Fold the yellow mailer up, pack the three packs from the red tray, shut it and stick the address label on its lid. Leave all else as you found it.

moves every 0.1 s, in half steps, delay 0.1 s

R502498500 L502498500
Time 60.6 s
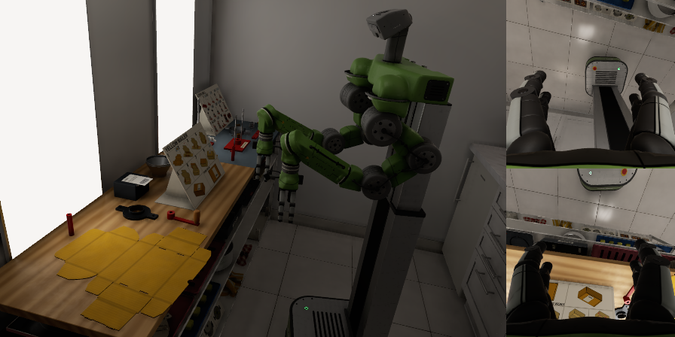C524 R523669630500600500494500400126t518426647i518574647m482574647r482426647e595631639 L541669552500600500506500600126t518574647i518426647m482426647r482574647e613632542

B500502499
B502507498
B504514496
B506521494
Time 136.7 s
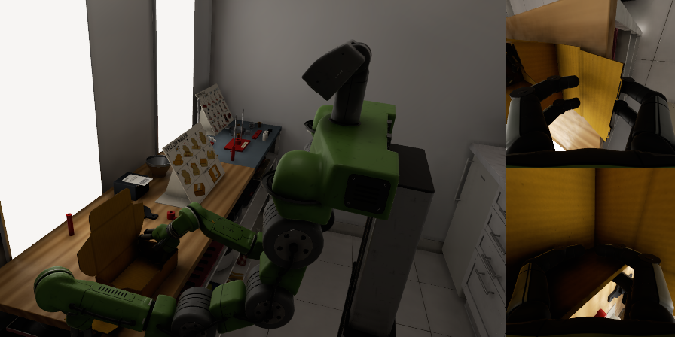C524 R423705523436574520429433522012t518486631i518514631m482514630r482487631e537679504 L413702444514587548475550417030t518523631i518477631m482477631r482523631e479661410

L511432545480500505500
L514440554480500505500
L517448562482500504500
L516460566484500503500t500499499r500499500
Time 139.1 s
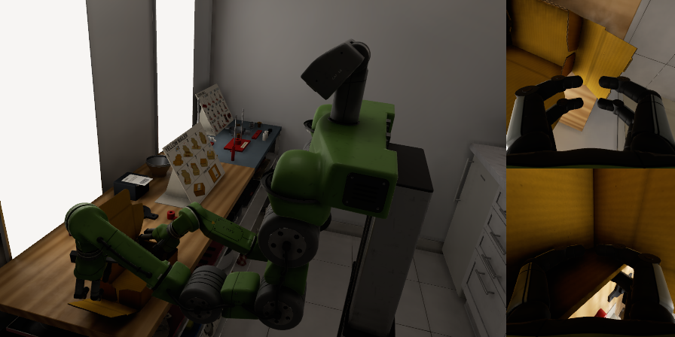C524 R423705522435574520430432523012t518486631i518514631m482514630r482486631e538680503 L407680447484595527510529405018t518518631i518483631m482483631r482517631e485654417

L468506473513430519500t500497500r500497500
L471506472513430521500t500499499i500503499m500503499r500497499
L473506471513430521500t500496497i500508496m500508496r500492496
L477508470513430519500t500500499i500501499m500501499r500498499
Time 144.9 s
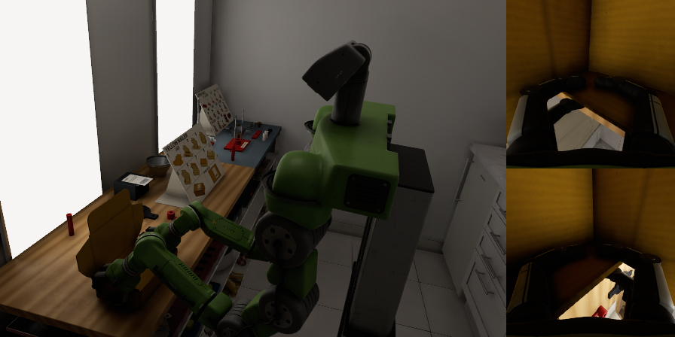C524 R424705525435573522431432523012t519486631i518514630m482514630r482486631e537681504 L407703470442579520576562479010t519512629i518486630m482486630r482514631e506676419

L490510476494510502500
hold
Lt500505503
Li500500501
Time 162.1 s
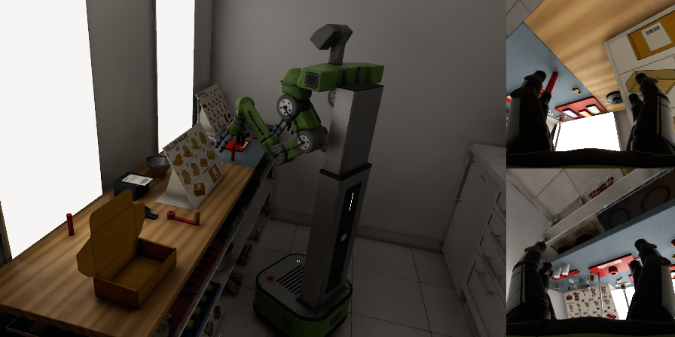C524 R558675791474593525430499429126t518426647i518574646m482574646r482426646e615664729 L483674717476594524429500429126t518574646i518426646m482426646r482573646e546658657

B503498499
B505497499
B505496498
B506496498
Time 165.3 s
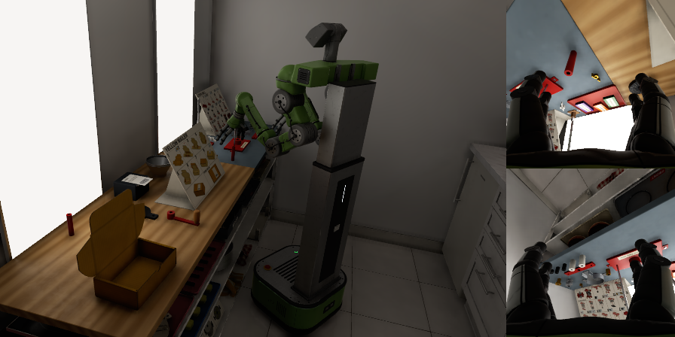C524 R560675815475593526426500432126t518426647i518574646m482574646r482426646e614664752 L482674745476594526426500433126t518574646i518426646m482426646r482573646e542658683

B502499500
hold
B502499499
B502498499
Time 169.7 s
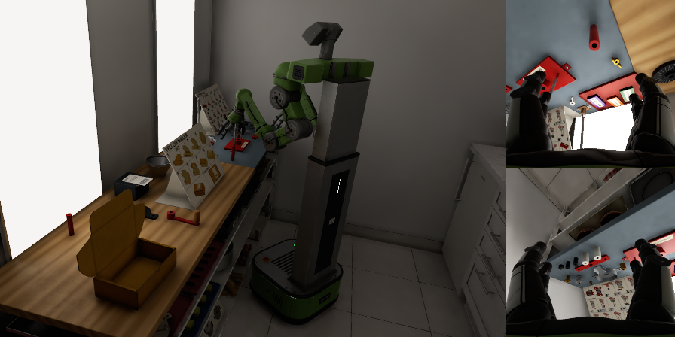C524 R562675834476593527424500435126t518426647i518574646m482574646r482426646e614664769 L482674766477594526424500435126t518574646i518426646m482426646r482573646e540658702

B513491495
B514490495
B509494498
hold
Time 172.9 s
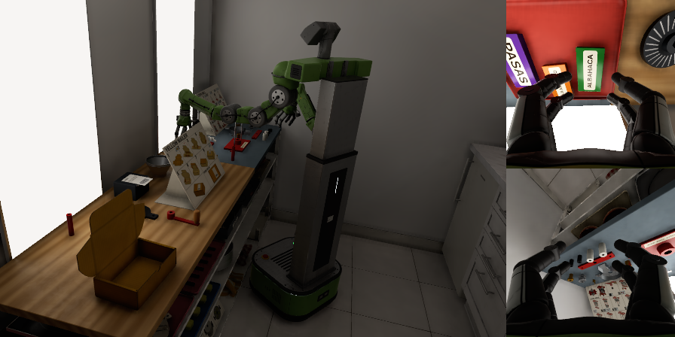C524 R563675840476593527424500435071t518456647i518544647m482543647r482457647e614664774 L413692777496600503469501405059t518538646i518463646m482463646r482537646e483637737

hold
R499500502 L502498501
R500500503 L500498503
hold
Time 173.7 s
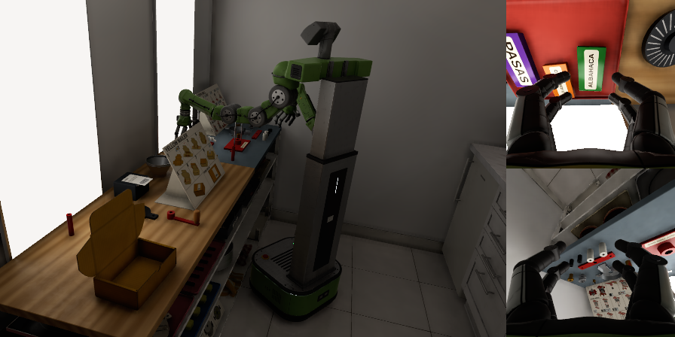C524 R563675840476593527424500435072t518456647i518544647m482544647r482456647e614664774 L413693778495600503469501405061t518539647i518462646m482462646r482538646e483637738

L506566500
L502548501
L503536500
L503522500
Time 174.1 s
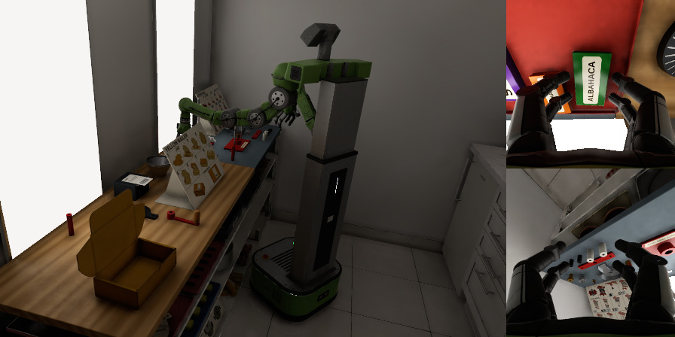C524 R562675840476593527424500435072t518456647i518544647m482544647r482456647e614664774 L413706778496600503469501405061t518539647i518462646m482462646r482538646e483643738

L503510500
hold
Lm500497501
Lm500496501
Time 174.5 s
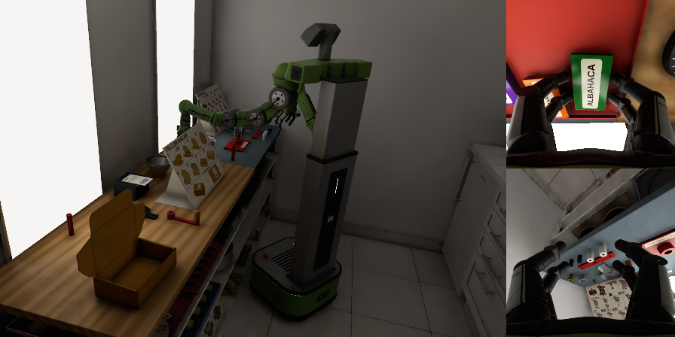C524 R563675840476593527424500435072t518456647i518544647m482544647r482456647e614664774 L413707778495600503469502405061t518539647i518462646m482464646r482538646e483643737

Lt500497500i500503500m500502501r500497500
Lt500495500i500505500m500505500r500495500
Lm500505500
Lt500495500i500505500m500505500r500495500
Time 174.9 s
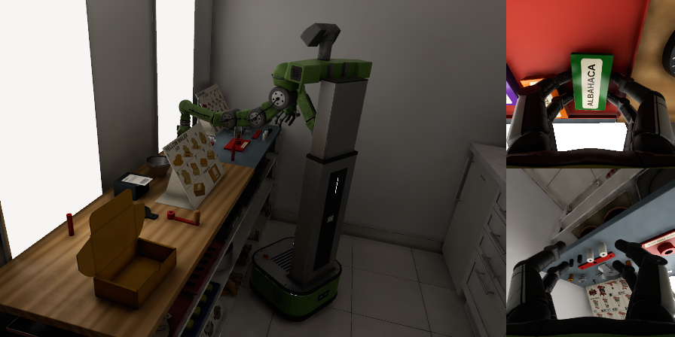C524 R563675840476593527424500435072t518456647i518544647m482544647r482456647e614664775 L413707778495600503469501405056t519537647i518465647m482466647r482535646e483643738

Lt500495500i500505500m500501500r500500501
Lt500495500i500501500m500500499r500501500
Lt500498500i500499500
Lt500494499i500508499m500509499r500491499
Lt500489498i500517497m500517497r500483497
Lt500484496i500523494m500522495r500477495
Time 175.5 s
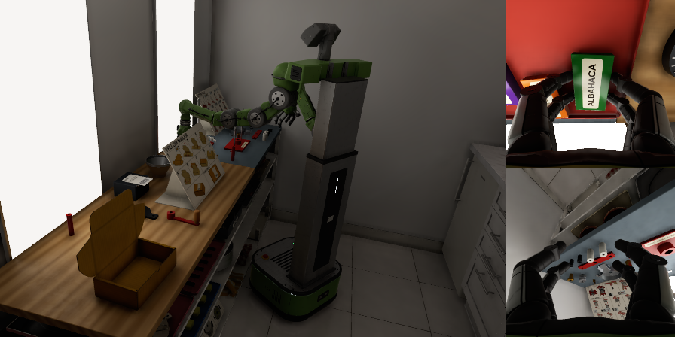C524 R563675840476593527424500435072t518456647i518544647m482544647r482456647e614664774 L413707778495600503469501405052t519535647i518468647m482468646r482535647e483643738

Li500520494
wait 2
Li500519495
L503496500
L503488500
L503470500
L501436498
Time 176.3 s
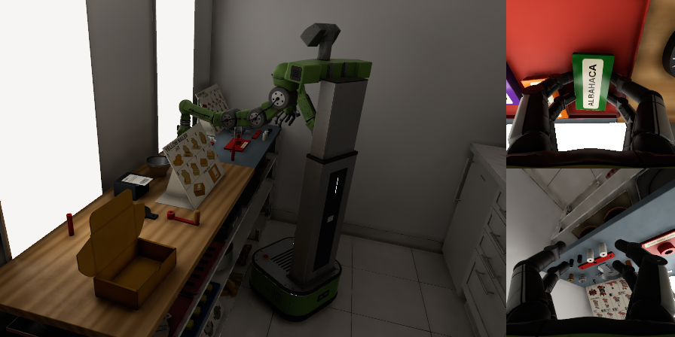C524 R563675840477593527424500435072t518456647i518544647m482544647r482456647e614664774 L413706778495600503469501405048t519534646i518469646m482469646r482534647e483643738

L504408498500502500500
L510394498502504501500
L521398497502508504500
L552422494503516505500
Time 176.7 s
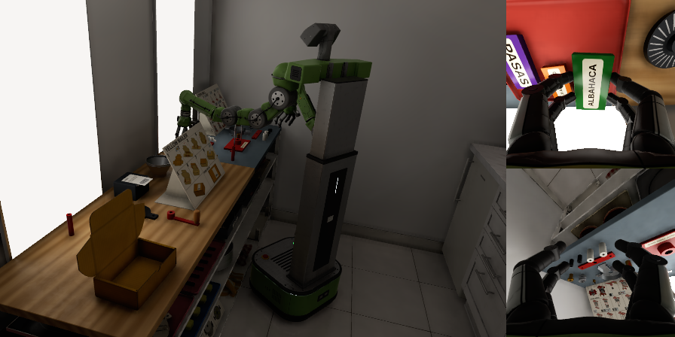C524 R563675840477593527424500435072t518456647i518544647m482544647r482456647e614664774 L414688778494600504467502406048t519534646i518469646m482469646r482534647e485638737

L582450493504522508500
L603474490505524509500
L610484490505524509500
L611490492506524508500
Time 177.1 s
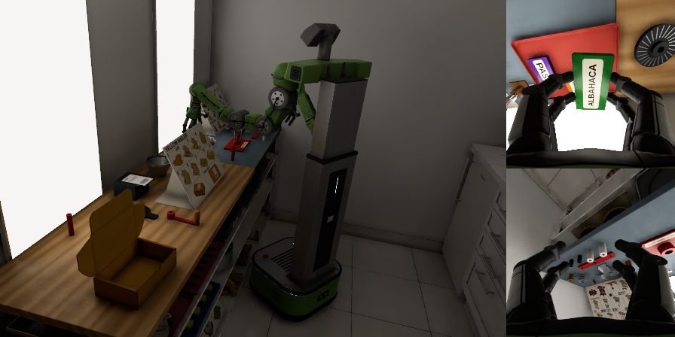C524 R563675840477593527424500435072t518456647i518544647m482544647r482456647e614664774 L427679777488599509455503411048t519534646i518469646m482469646r482534647e496644733

L609490492505524509500
L609492492505524509500
L609492492505524509500
L609490492506524508500
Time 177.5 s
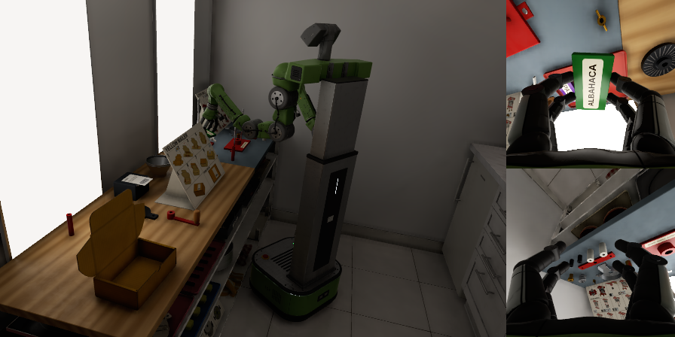C524 R563675840477593527424500435072t518456647i518544647m482544647r482456647e613664775 L450677776482597516441502419048t519534646i518469646m482469646r482534647e515653725

L610490490506524508500e578516453
L610492490505524509500e577514449
L601492491504522508500e568512450
L566496493502516504500
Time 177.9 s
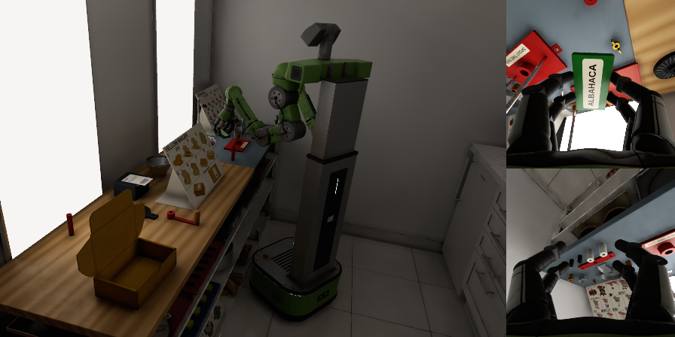C524 R563675840476593527424500435072t518456647i518544647m482544647r482456647e613664775 L472675774478595524428501431048t519534646i518469646m482469646r482534647e532658715

L527498496
hold
hold
hold
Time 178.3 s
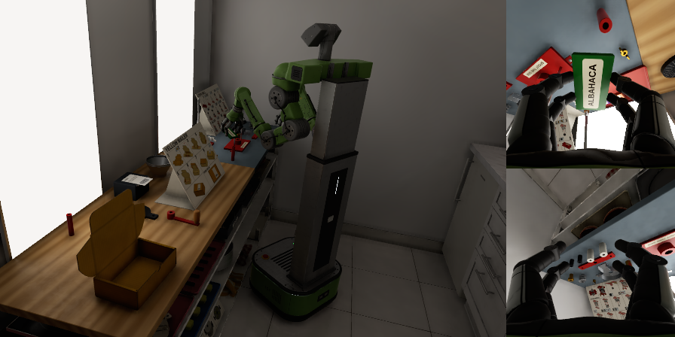C524 R563675840476593527424500435072t518456647i518544647m482544647r482456647e613664775 L480674774478594526423500436048t519534646i518469646m482469646r482534647e537659711

hold
R503498497
L503498497
hold
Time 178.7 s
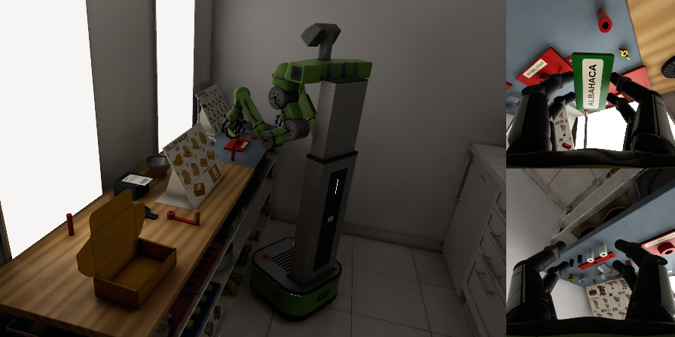C524 R563675840476593527424500435072t518456647i518544647m482544647r482456647e613664775 L480674773478594526423500436048t519534646i518469646m482469646r482534647e537659711

hold
hold
B493503505
B480508514
B465513525
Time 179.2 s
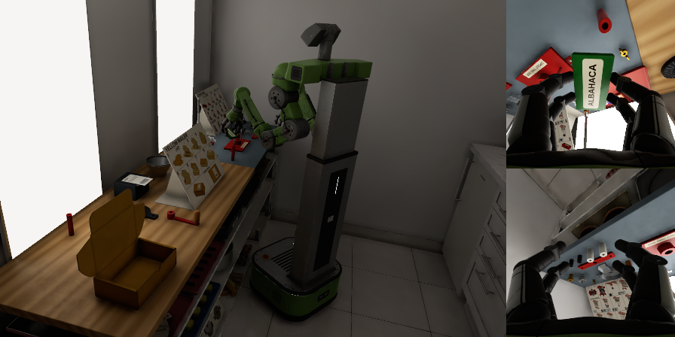C524 R562675840476593527424500435072t518456647i518544647m482544647r482456647e613664774 L480674773478594526424500435048t519534646i518469646m482469646r482534647e537659710

B454517533
L503494484503500500500 B445520539
L503498491 B442521541
B444520540
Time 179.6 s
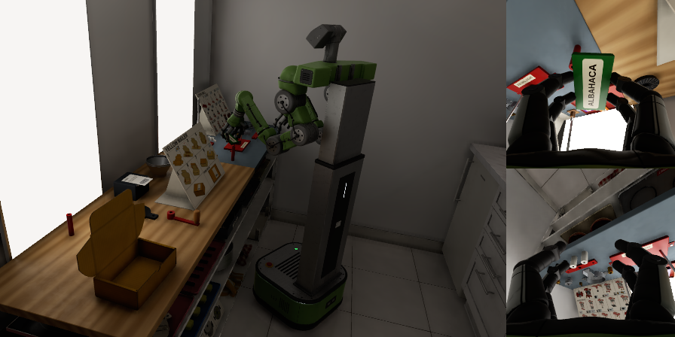C524 R559675819474593525430500429072t518456647i518544647m482544647r482456647e616664757 L482674745476594524430500429048t519534646i518469646m482469646r482534647e545659687

B450518535
B460515529
B473510520
B488505510
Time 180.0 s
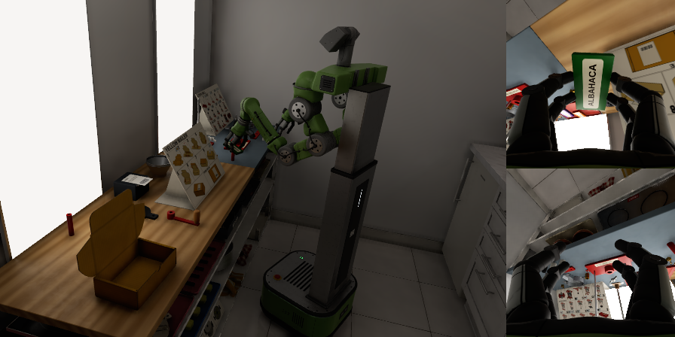C524 R557674791471593523438500422072t518456647i518544647m482544647r482456647e620664737 L489674709473594522438501422048t519534646i518469646m482469646r482534647e558659659

L496502508 B497505505
B501510508
B501519515
B501529523
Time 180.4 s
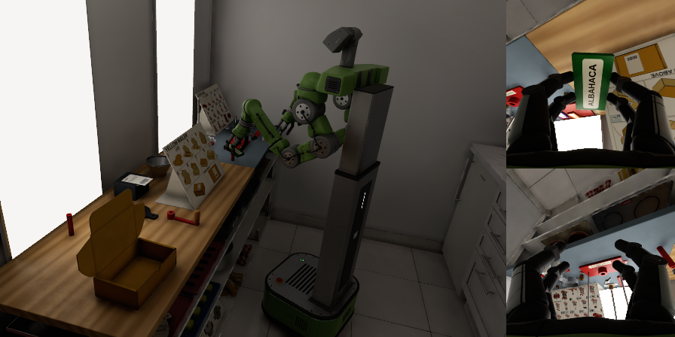C524 R554676788471593521440499420072t518456647i518544647m482544647r482456647e616665734 L488674705473594520440500420048t519534646i518469646m482469646r482534647e556659654

B501538530
B500545536
B500551541
B499556546
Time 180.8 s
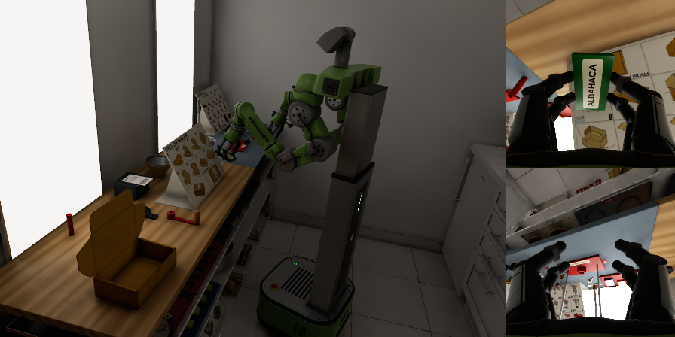C524 R534675768469593519447500415072t518456647i518544647m482544647r482456647e600664720 L476674679471594518447500415048t519534646i518469646m482469646r482534647e549659634

B499561550
B499565553
B500568555
B499569557
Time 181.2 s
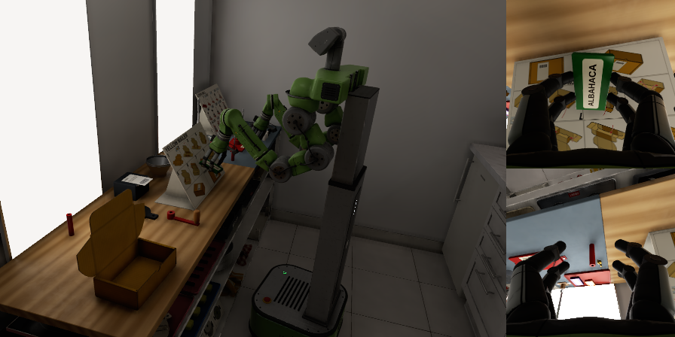C524 R507675736467593514460499408072t518456647i518544647m482544647r482456647e579664696 L462674640469594514460500408048t519534646i518469646m482469646r482534647e541659604

B499569557
B499569556
B499567554
B499564552
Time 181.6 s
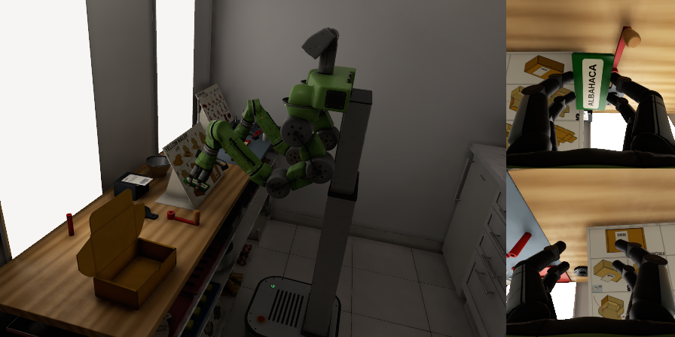C524 R485675700465593509474500404072t518456647i518544647m482544647r482456647e564664674 L455674598467594509473500404048t519534646i518469646m482469646r482534647e538659578

B499559549
B500554544
B500548539
B500541533
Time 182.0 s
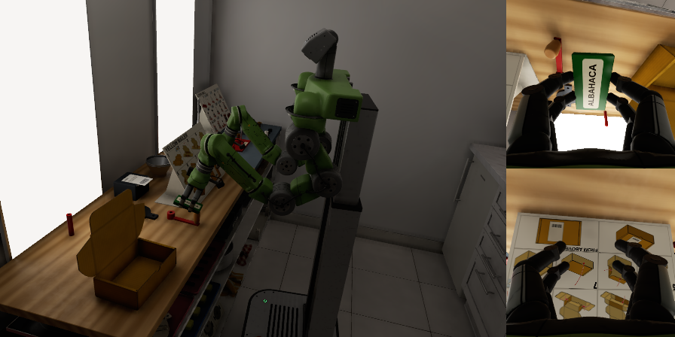C524 R469675661464593505487500401072t518456647i518544647m482544647r482456647e551664648 L453674556466594505487501401048t519534646i518469646m482469646r482534647e538659548

B500533527
B501524520
B501515513
B500507506
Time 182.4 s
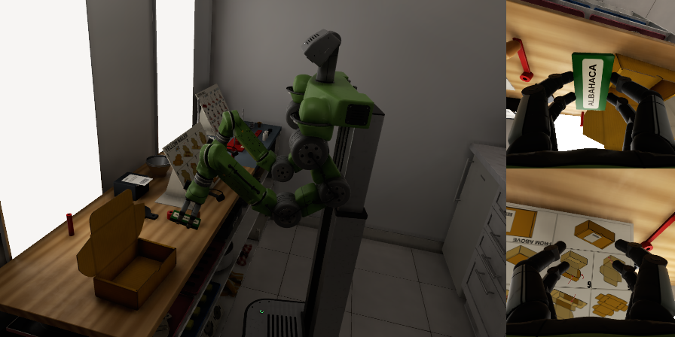C524 R462675638464593502496500400072t518456647i518544647m482544647r482456647e545664631 L455674532466594502495501400048t519534646i518469646m482469646r482534647e540659531

hold
hold
hold
hold
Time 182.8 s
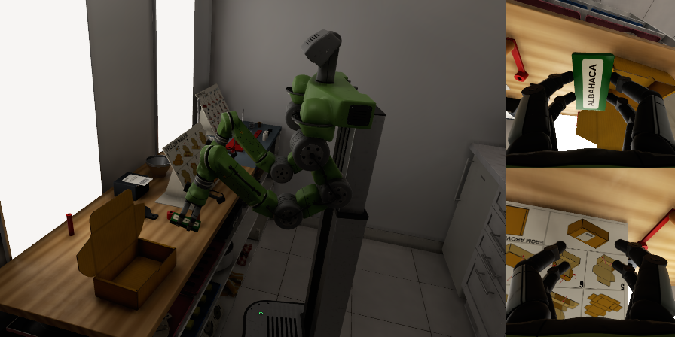C524 R461675636464593501497500400072t518456647i518544647m482544647r482456647e544664629 L455674530466594501496500400048t519534646i518469646m482469646r482534647e540659529

Lt500487497m500520494r500479494
hold
hold
hold
